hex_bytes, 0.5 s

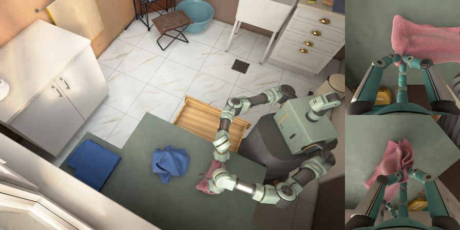R 298 1259 390, 17 98 -12, 87 -21 -44, 6, tips 0 -3 147, 12 10 147, -11 9 147. L 237 1266 239, 0 100 0, -5 0 100, 5, tips 0 9 147, 9 -6 147, -10 -6 147. Base. Camera 2183, 0 87 49, 100 0 0

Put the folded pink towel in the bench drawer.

86182567092E8317D7BDA8008008008008008008008008007D585D65C7F37F77CBBEA800800800800800800800800800800800800
